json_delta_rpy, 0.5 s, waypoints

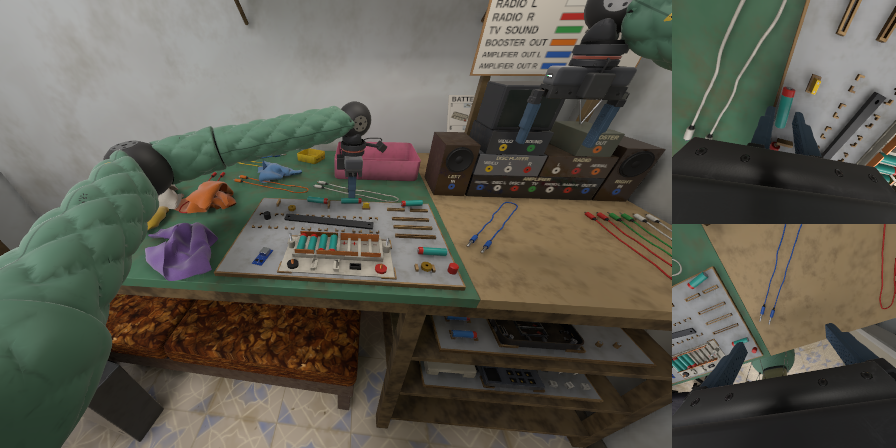R 727 -307 1087, 0 0 -100, 0 -100 0, 110. L 828 112 875, 0 0 -100, -98 -21 0, 26. Base. Camera 149 17 1231, 80 17 -57, 21 -98 0

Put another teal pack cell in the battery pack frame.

{"right": {"position": {"x": 0.2, "y": 0.1, "z": 0.0}}, "left": {"position": {"x": -1.0, "y": -0.2, "z": -21.1}}, "base": {"forward": 0.0, "left": 0.1, "turn_left": 0.0}}
